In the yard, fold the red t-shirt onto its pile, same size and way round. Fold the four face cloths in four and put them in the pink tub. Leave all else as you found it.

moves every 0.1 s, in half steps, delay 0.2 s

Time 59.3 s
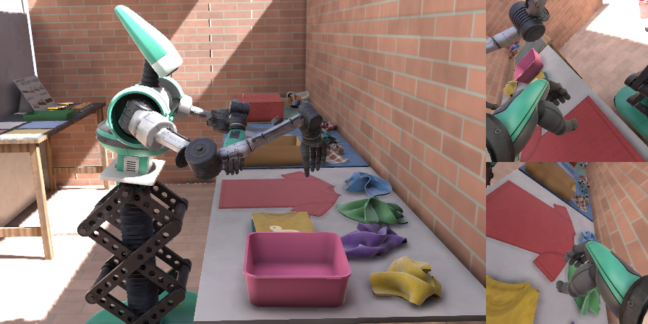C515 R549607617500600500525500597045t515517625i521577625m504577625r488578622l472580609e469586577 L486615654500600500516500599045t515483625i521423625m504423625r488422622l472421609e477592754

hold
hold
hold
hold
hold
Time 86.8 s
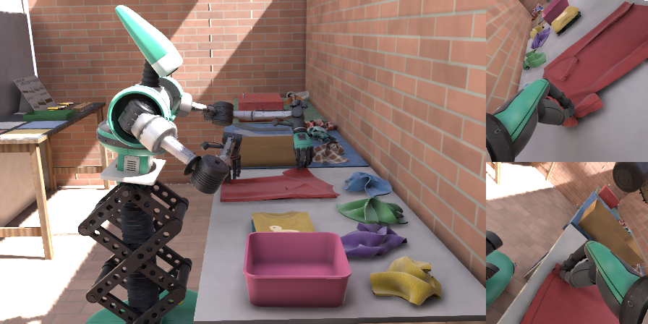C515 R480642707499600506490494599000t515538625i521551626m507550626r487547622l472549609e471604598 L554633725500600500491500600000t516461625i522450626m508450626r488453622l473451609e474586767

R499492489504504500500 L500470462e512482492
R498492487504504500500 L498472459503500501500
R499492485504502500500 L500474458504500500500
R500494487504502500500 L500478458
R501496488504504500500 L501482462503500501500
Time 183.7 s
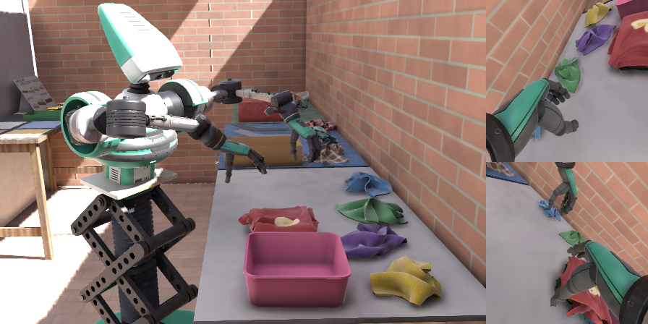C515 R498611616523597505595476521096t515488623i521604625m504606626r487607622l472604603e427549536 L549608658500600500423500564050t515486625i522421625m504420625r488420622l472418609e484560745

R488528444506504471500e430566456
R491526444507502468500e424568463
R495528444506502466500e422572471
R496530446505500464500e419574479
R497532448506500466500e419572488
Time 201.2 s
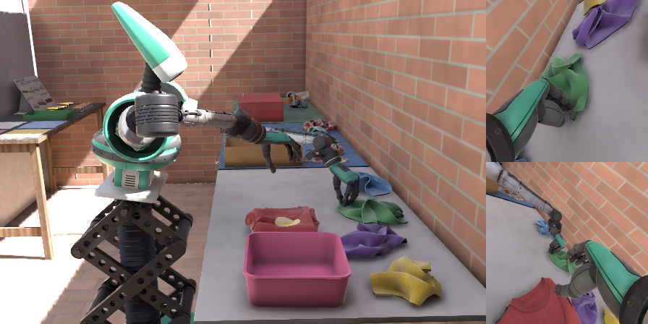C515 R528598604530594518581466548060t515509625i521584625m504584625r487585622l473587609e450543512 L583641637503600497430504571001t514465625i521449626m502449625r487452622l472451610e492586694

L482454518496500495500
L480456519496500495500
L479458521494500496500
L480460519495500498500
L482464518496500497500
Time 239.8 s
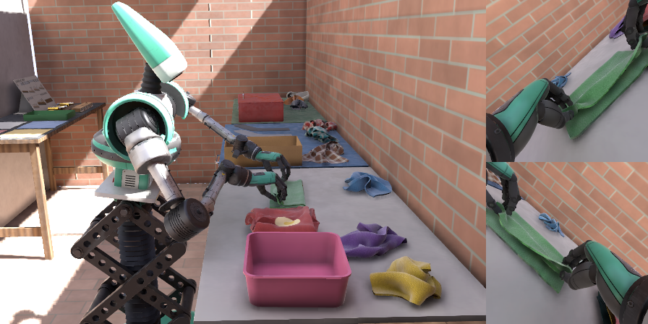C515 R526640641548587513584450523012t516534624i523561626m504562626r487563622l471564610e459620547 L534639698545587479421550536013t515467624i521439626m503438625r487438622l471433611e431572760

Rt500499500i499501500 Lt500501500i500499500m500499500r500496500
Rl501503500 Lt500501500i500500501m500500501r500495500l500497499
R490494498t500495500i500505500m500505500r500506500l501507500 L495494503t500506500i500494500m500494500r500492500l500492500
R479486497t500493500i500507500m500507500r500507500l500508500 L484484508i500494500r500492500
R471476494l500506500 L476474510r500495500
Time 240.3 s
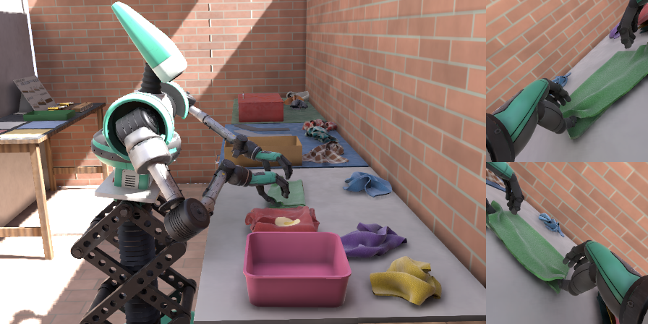C515 R526639641548587513584450523031t515524624i521570625m504570625r487570622l472572609e459620547 L534639698545587479421550536033t515477624i521429626m504429625r488429621l472427609e431572760

R467468492 L472468507
R471460485501498502500 L476466505500502500500t500501500
R480456481499496503500e506484479 L484464503501506502500
R487454477498494505500e510476475 L489464501503510505500
R490452474497490508500e512472470 L490464498503512507500
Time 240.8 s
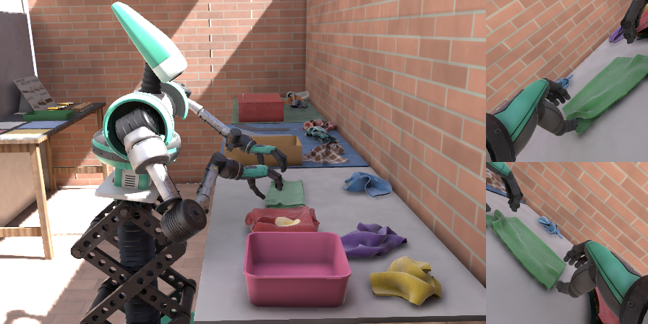C515 R518632639548587514584451523045t515517624i521577625m504577625r487577622l472579609e457620545 L528632700545587479421549537044t515483624i521424625m504423625r488423621l472421610e427564761

R490450471498488510500e509466464 L491466500504516509500
R492452470496486511500 L493466499504520509500
R495452467495482512500 L497466495507522510500
R497450462494478514500 L499468489508526512500e540418478
R498446459492478515500 L499468485511530513500e548414470
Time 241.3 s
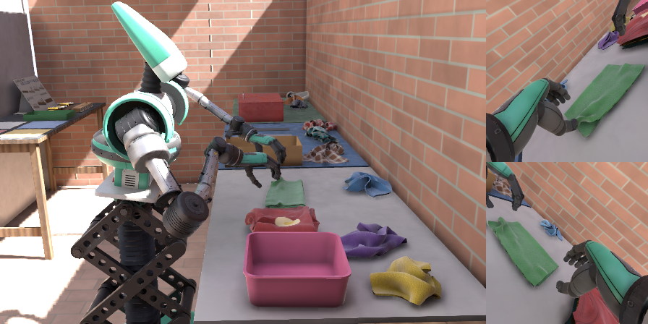C515 R516620632539591515584458533045t515517624i521577625m504577625r487577622l472579609e460612536 L526623699535591477424542550045t515483624i521424625m504423625r488423621l472421610e426552761

R498448459492478515500 L500468482511530513500e545420465
R498456463492478515500 L501474484511526513500e540440467
R499464471495482512500 L501482488509520509500e532458474
R501472479495488509500 L501486493505516506500
L500494496
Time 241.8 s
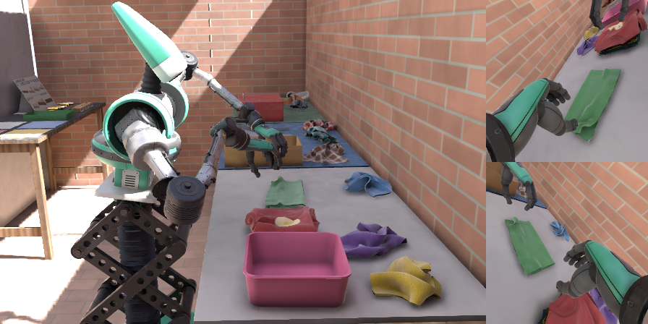C515 R514607622525596515581471552045t515517624i521577625m504577625r487577622l472579609e461598525 L525616695519596479435528570045t515483624i521424625m504423625r488423621l472421610e437533753

hold
hold
hold
R500498496500498500500 L507504505507494505500
R501496488500496500500 L513510509515490513500
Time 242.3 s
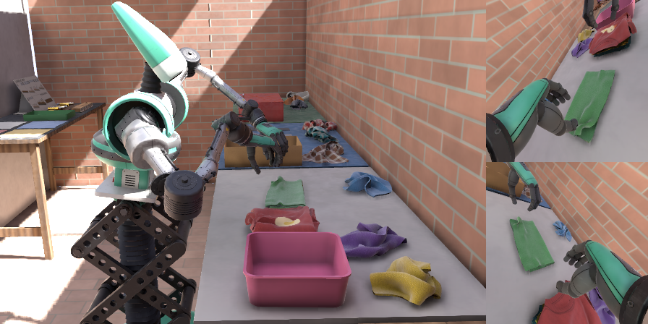C515 R515605620521597515580474555045t515517624i521577625m504577625r487577622l472579609e461594522 L525615695516597480438526574045t515483624i521424625m504423625r488423621l472421610e440529751

R504496480500494500500 L520516510520484519500
R505496478500492500500 L522522509524482522500
R504496476499492503500 L525526510525482524500
R504494476499492503500 L522528509523482524500e567466418
R505494478498492501500 L520528510519484522500e553494450
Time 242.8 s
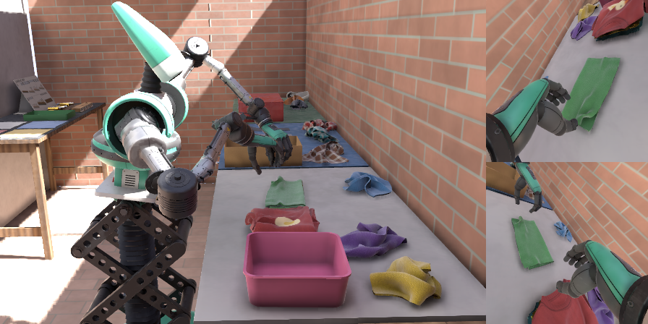C515 R515604616520597515577474559045t515517624i521577625m504577625r487577622l472579609e458591519 L529619698504600496428505569045t515483624i521424625m504423625r488423621l472421610e450519740

R505494478500494500500 L518530509516486519500e539512479
R504492480500494500500 L516530510511488514500e532520493
R503494479500492500500 L512532507510490511500e530524497
R503494479498492501500 L509532505
R503496479498494501500 L506536504504498503500
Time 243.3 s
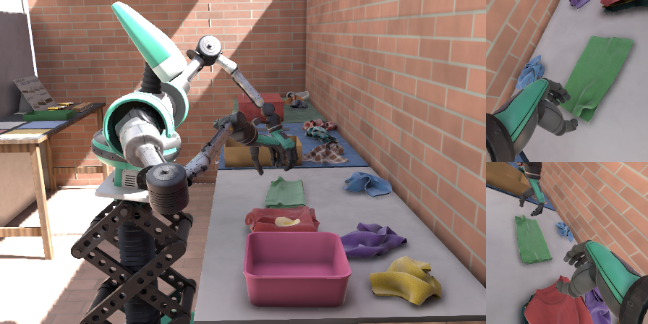C515 R516602610518597516573476564045t515517624i521577625m504577625r487577622l472579609e453587514 L533627701485598510421482558045t515483624i521424625m504423625r488423621l472421610e463517728

R504494480501494502500 L504538503e521524503
R502494481501494502500 L501542502e521528506
R502494481498494501500 L501536502e514524506
R503496483498494501500 L498526501
R505494482500494500500 L489512505
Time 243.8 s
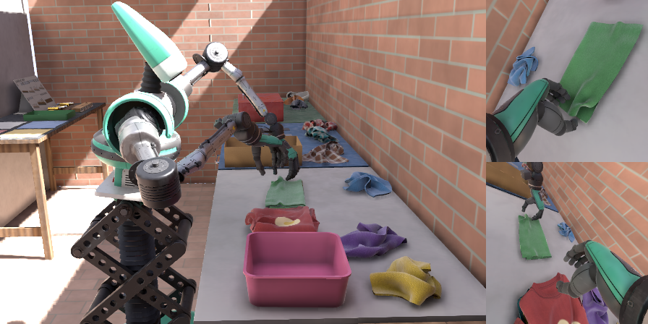C515 R517601605517597517569477568045t515517624i521577625m504577625r487577622l472579609e449582511 L534637702483598512420479556045t515483624i521424625m504423625r488423621l472421610e469524728

R503496483500494500500 L479504512
R501496484500494500500 L468500516
R502496486498494501500 L460500519
R502496486 L459500520
R502496486500496500500 L461500521
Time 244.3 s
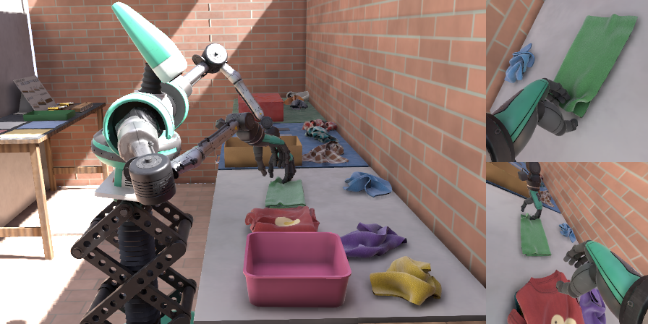C515 R518600601516597517565477572045t515517624i521577625m504577625r487577622l472579609e446579509 L529640704483598512420479557045t515483624i521423625m504423625r488423621l472421610e468525730

R502496486500496500500 L461500521
R502496486500494500500 L461500521
R502496486 L470500517
R503496488499496503500 L478496510
R501496488499496503500 L486486507500502500500
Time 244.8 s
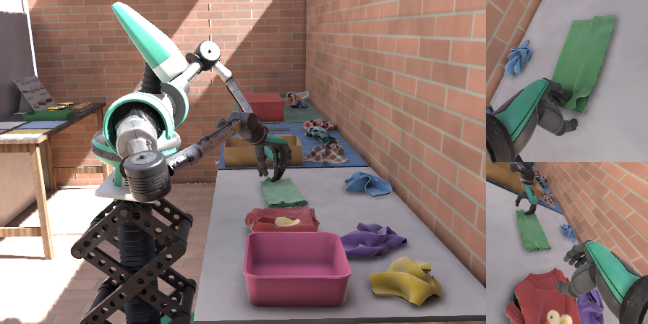C515 R518599597515597517562477575045t515517624i521577625m504577625r487577622l472579609e443577508 L520640709483598512420480557045t515483624i521423625m504423625r488423621l472421610e461522735

R501496488498496501500 L491474504499504498500
R501498488500496500500 L495462503497506499500
R501498488500496500500 L496456502496506497500
R502498490 L498456501496506497500
R501496493500498500500 L499460498498506496500
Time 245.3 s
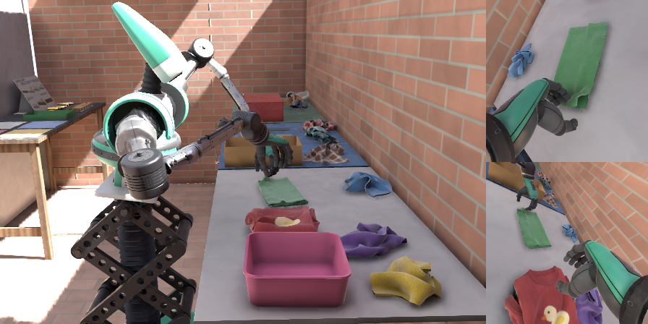C515 R519599594513598517560478577045t515517624i521577625m504577625r487577622l472579609e442575508 L517634711485598511422481559045t515483624i521423625m504423625r488423621l472421610e455520738

R501498493500496500500 L501464497496506497500
R503498492 L504466494496508497500
R501498493498498501500 L505466493496508497500e477504516
R501496493498498501500 L508466489496508495500
R499498494 L509466487496508495500
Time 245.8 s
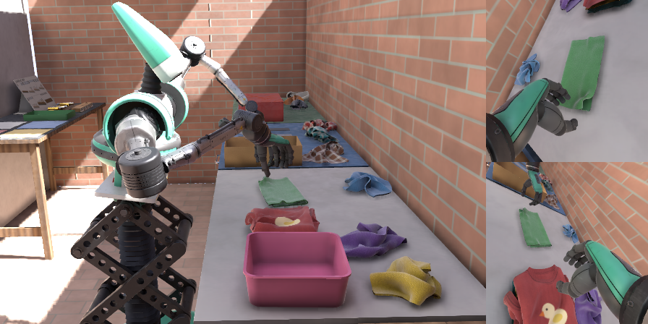C515 R519598592513598517558479578045t515517624i521577625m504577625r487577622l472579609e441574507 L517624710489599509425485565045t515483624i521423625m504423625r488423621l472421610e446518740

R500498496500498500500 L511468486496508495500
R502498495 L513470485496508495500
R502498495500498500500 L513474485496508495500
L509480487496506497500
L507486492
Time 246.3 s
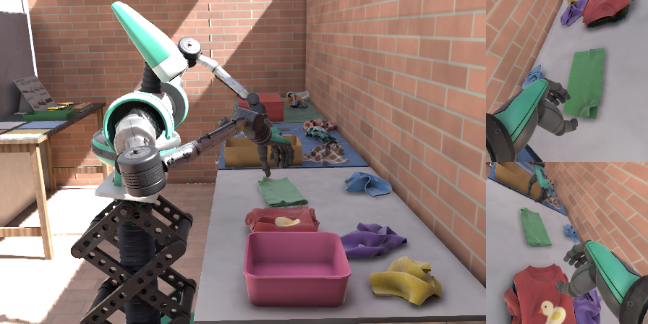C515 R519598590512598517557479580045t515517624i521577625m504577625r487577622l472579609e441574507 L520616706494600506429491570045t515483624i521423625m504423625r488423621l472421610e442519743

L505492496499502498500
hold
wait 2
L500498500
L508492503496498495500
L521482507492494488500e486510511
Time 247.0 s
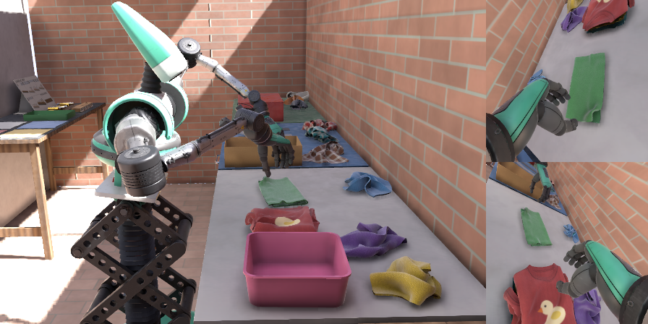C515 R519598590512598517556479580045t515517624i521577625m504577625r487577622l472579609e441573507 L521614705495600505431493572045t515483624i521423625m504423625r488423621l472421610e442520744

L535468516487490477500e477512516
L548454526484486468500e466518521
L560440537480482459500e459528529
L567432552479476452500e456540533
L573424571481468447500e453550536
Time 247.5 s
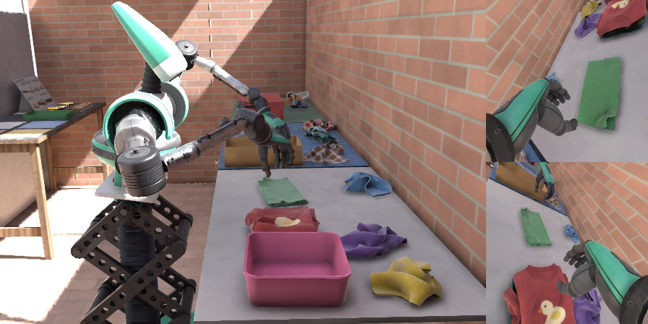C515 R520597590512598517556479580045t515517624i521577625m504577625r487577622l472579609e441574507 L529607707510599497427510567045t515483624i521423625m504423625r488423621l472421610e437522747

L570426588482460449500e456562537
L564432604484454452500e462574536
L554452612487448460500e471582532
L545478611489446472500e484588528
L536508598489448487500e500594522
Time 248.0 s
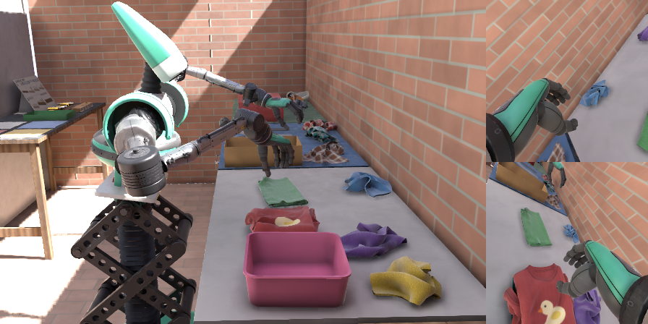C515 R519597590512598517556479580045t515517624i521577625m504577625r487577622l472579609e441574507 L548588727554584491425553539045t515483624i521423625m504423625r488423621l472421610e426536756

L531536572490454503500e512592516
L526560536491466518500e529590510
L524568499490480529500e543584501
L521566465492494535500e549570496
L519552442494504534500e557550490
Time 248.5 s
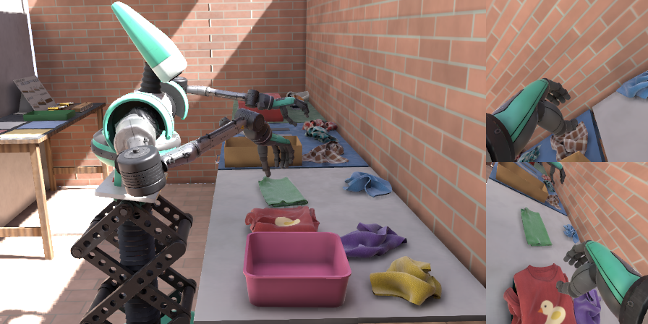C515 R519597590512598517556479580045t515517624i521577625m504577625r487577622l472579609e441574507 L558591749560579508420560501045t515483624i521423625m504423625r488423621l472421610e427559761

L515534426495512531500e558534487
R499500498 L512520423496518529500e557520485
L510508429499520525500e548516485
L509496436498520519500e542508486
L504492445499518516500e539498488
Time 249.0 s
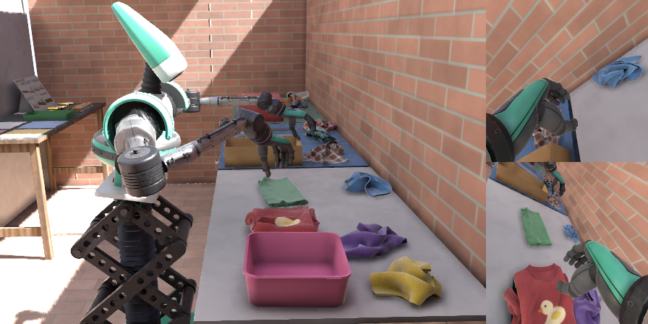C515 R519598590512598517556479580045t515517624i521577625m504577625r487577622l472579609e441574507 L561604734534594501406534502045t515483624i521423625m504423625r488423621l472421610e441571759

L503490456499514512500
L502490468500510509500
L499492480500508504500
L500494491
hold
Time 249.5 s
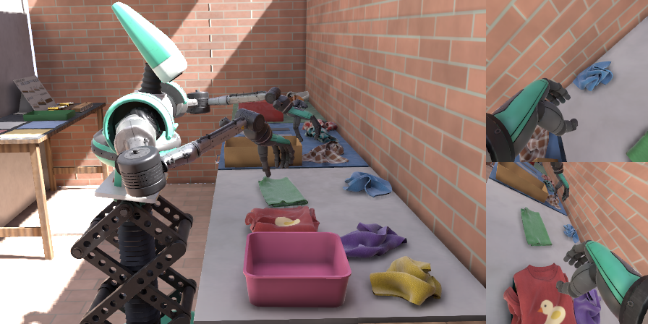C515 R519598590512598517556479580045t515517624i521577625m504577625r487577622l472579609e441574507 L562603721521598497404521516045t515483624i521423625m504423625r488423621l472421610e450572756

hold
R500500504
R504502522500494500500t500497500i500502500m500503500r500503499l500503500
R508504543500488500500
R512508565498484501500i500502500m500502500l500502500e568550536
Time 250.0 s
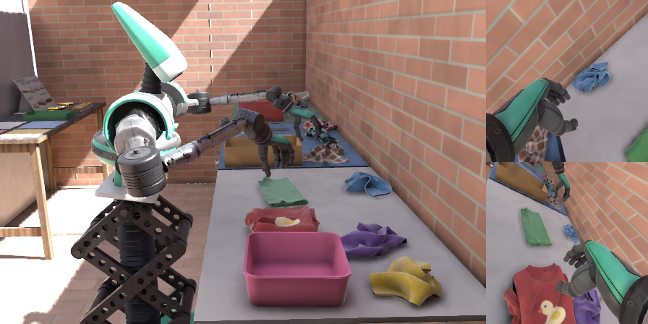C515 R519598590512598517556479580045t515517624i521577625m504577625r487577622l472579609e441574507 L562602720521598496404521518045t515483624i521423625m504423625r488423621l472421610e451572755

R513512581498480501500
R514514589498478501500
R513518591498478501500
R514520593496478500500
R513524591496476500500
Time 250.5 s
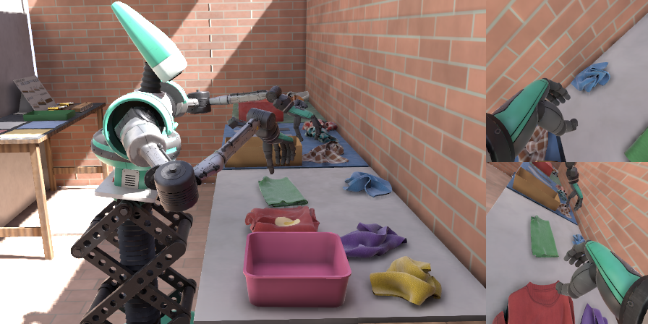C515 R523601609508598517542481589050t515514624i521579625m504579625r487580621l472582609e458586517 L562603720521598496404521517045t515483624i521423625m504423625r488423621l472421610e450572755

R513526591497476499500
R512526590498478501500
R514528589496480500500
R513530587496480500500
R513530587497478499500
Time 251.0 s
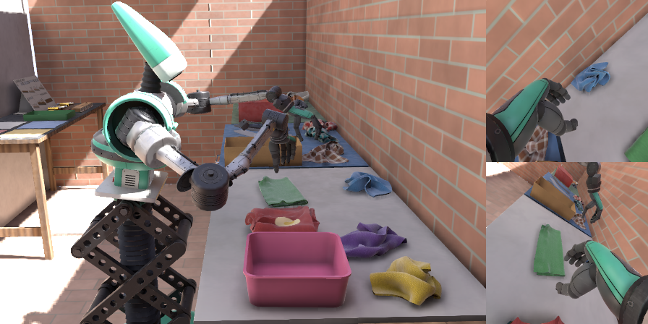C515 R526608633503599515523485596050t515514624i521579625m504579625r487580621l472582609e476594536 L563602720521598496404521517045t515483624i521423625m504423625r488423621l472421610e450572755

R512532588497478499500
R512534594496478500500
R513536600493478499500
R514540602493476499500
R515546599493476499500
